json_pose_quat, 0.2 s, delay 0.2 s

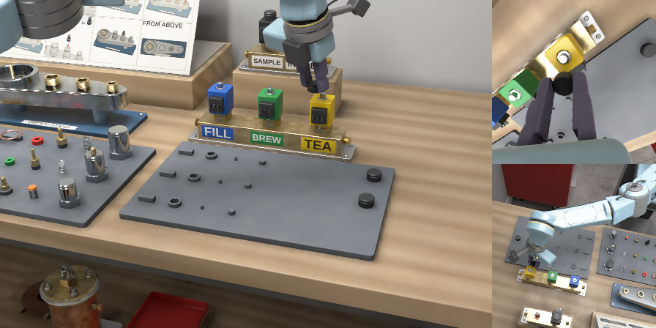R 652 -469 128, 28 -12 -95, -42 -91 -1, 21. Camera -237 -680 496, 82 31 -49, 34 -94 -3
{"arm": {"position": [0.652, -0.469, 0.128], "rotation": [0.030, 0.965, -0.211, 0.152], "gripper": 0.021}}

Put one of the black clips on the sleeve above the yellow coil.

{"arm": {"position": [0.662, -0.475, 0.124], "rotation": [0.030, 0.965, -0.210, 0.151], "gripper": 0.013}}
